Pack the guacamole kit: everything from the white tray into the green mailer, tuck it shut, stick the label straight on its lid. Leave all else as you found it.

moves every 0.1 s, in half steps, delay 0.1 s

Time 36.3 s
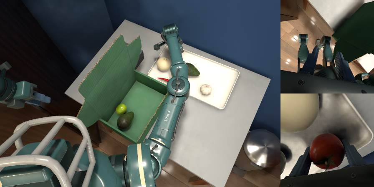C565 R526734416518598509454501589062e518677336 L397657320527596512596473504036e319636287

R500500500502500499497
R500500500500500500497
R500500500498500501497
R500500500500500500497
hold
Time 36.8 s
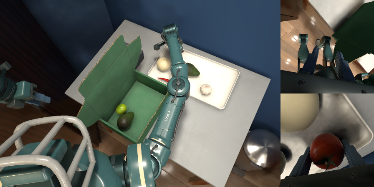C565 R526734416519598509454500589061e518677336 L397657320527596512596473504036e319636287

R500500500500500500497
hold
hold
R500484500
R500466500
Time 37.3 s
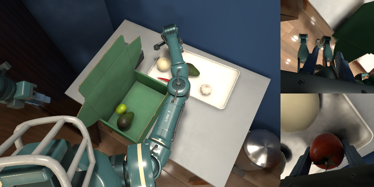C565 R526733416519598509454500589061e518677336 L397657320527596512596473504036e319636287

R500440500501500502497
R499424498
R498416494500502500500
R494418485499506498500
R491430471500512500500
